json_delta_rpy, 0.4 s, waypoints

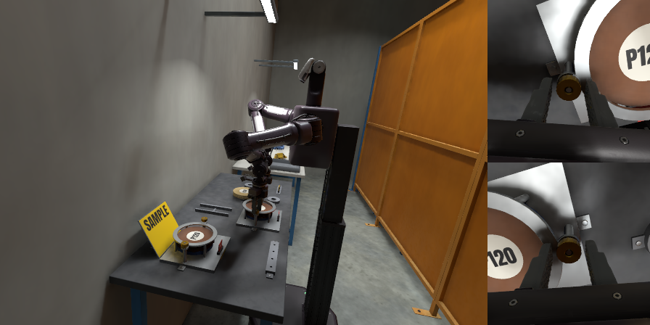R 262 -78 97, 0 0 -100, -17 -99 0, 37. L 263 122 97, 0 0 -100, -40 -92 0, 37. Base. Camera 134 1224 624, 18 -95 -25, -98 -20 7

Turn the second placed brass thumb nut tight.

{"right": {"position": {"x": 0.0, "y": 0.1, "z": 0.0}, "rotation": {"roll": 0.0, "pitch": 0.0, "yaw": -0.2}, "grip": 0.00}, "left": {"position": {"x": 0.2, "y": -0.5, "z": 0.4}, "rotation": {"roll": 0.0, "pitch": 0.0, "yaw": 0.1}, "grip": 0.00}, "base": {"forward": 0.0, "left": -0.2, "turn_left": 0.0}}
